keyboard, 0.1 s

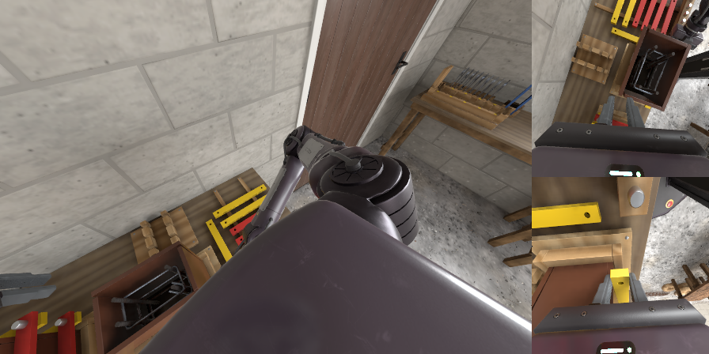R -138 700 34, -43 84 -32, 58 0 -81, 30. L -434 403 37, 16 97 20, 77 0 -63, 21. Base. Camera 811, 0 80 60, 100 0 0

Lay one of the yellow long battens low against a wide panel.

R> z15
